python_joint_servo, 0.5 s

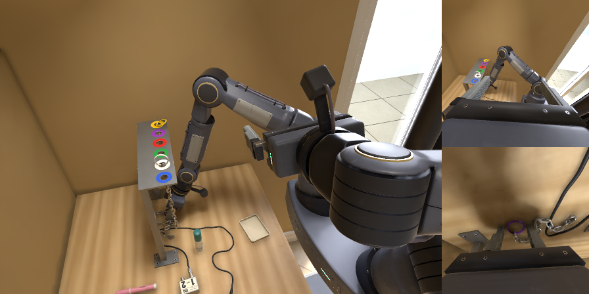R joints 27 58 -11 96 -7 -9 -13, 506 -421 755, 43 -11 -90, 25 97 0, 49. L joints -19 -1 -1 96 52 83 101, 315 15 1381, -17 -93 -33, -98 14 12, 110. Torso joints 577. Base. Camera 525 344 1645, -23 -75 -63, -95 32 -4
right.servo_j([0.473, 1.008, -0.186, 1.673, -0.116, -0.153, -0.233])
right.gripper.move(0.049)
left.servo_j([-0.326, -0.017, -0.021, 1.668, 0.900, 1.455, 1.763])
left.gripper.move(0.110)
torso.move(0.577)
base.move(0.000, 0.000, 0.000)

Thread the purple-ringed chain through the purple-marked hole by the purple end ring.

right.servo_j([0.468, 1.011, -0.191, 1.672, -0.113, -0.155, -0.233])
right.gripper.move(0.009)
